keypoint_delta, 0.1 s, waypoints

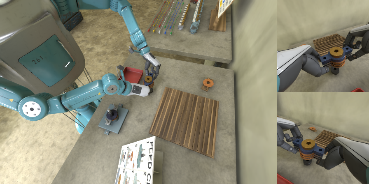R -9 554 373, 19 87 46, 93 -1 -36, 6, tips 15 31 124, 15 61 125, 7 44 63. L 25 555 466, -17 87 -47, -93 1 36, 6, tips 15 -32 124, 15 -62 125, 7 -44 63. Base. Camera 638, -7 83 55, 100 9 0

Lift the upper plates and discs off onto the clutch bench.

R504543505509501497497500502t504534484i507468483m500500500 L507543506505500497493500501t504466484i506531484m500500500 B500500500
